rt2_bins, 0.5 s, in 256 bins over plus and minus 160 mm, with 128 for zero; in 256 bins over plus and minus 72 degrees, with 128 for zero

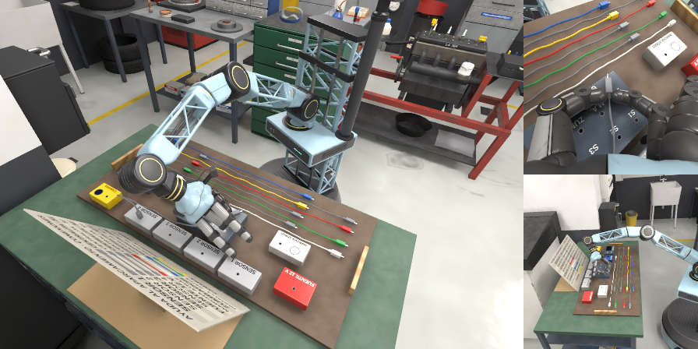R 687 425 52, -67 27 -70, 26 96 12, 5, tips 0 -18 158, 30 121 160, 0 11 159, -30 122 159. Base. Camera 933 887 704, -44 -58 -68, -82 56 5

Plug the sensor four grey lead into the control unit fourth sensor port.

0 130 127 150 128 128 128 255 128 130 127 128 125 130 128 126 128 128 122 132 128 128 128
